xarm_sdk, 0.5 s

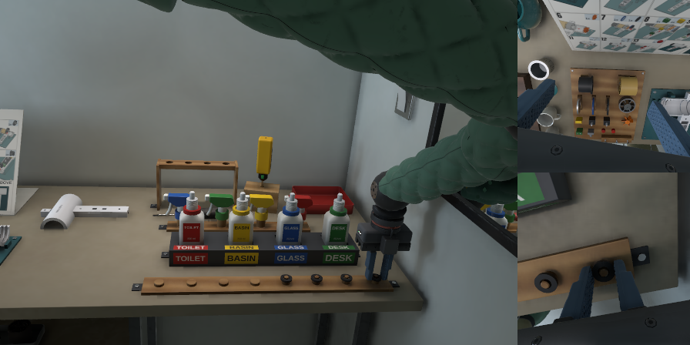R 621 -709 830, 0 0 -100, 19 -98 0, 25. L 716 568 1108, 0 0 -100, 0 -100 0, 110. Base. Camera -257 -467 1383, 93 5 -35, 8 -99 7
right.set_servo_cartesian([621.4, -708.8, 830.4, -179.9, 0.2, 10.8])
right.set_gripper_position(197)
left.set_servo_cartesian([716.5, 567.9, 1107.8, 180.0, 0.1, 0.0])
left.set_gripper_position(850)
base.move(0.0, 0.0, 0.0)

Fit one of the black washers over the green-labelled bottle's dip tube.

right.set_servo_cartesian([622.9, -708.2, 855.2, -180.0, 0.1, 10.8])
right.set_gripper_position(11)
left.set_servo_cartesian([716.6, 567.7, 1107.9, 179.9, 0.2, 0.0])
